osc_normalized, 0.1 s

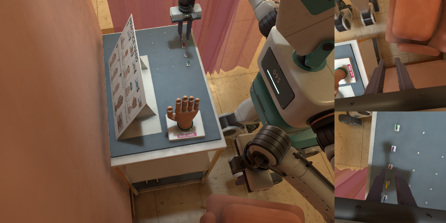R 353 -431 842, 0 0 -100, 100 -2 0, 25. L 370 283 1020, -1 1 -100, 6 100 1, 25. Base. Camera 594 403 1742, -8 -45 -89, -98 20 -1

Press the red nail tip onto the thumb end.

[0.002, 0.000, -0.039, 0.000, 0.000, 0.000, 0.60, 0.000, 0.000, 0.000, 0.000, 0.000, 0.000, 0.60, 0.000, 0.000, 0.000]
